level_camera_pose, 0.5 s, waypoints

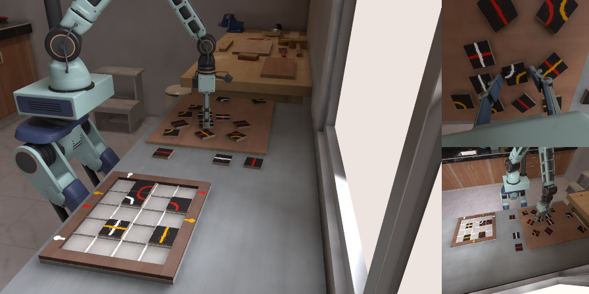R -47 534 1280, -1 100 0, 5 0 -100, 70. Base. Camera 573, 1 45 89, 100 -2 0
R488634570499600500505500400070 B500500500

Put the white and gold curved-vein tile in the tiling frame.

R488634570500600500504500400048
